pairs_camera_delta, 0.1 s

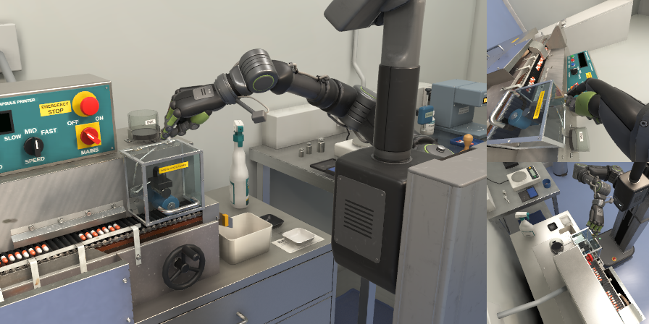R -134 -58 1103, -38 68 63, -90 -12 -41, 0, tips 23 68 101, 25 84 113, 6 50 71, -12 46 64, -26 44 58. Camera 671, -1 -94 -33

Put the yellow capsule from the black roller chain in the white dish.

position x=+46 y=-7 z=+38 rotation rx=-1.1 ry=+0.7 rz=-0.6 thumb thumb_x=+0 thumb_y=+2 thumb_z=-1 index index_x=-1 index_y=-1 index_z=+0 middle middle_x=+0 middle_y=+0 middle_z=+0 ring ring_x=+0 ring_y=+0 ring_z=+0 little little_x=+0 little_y=+0 little_z=-1
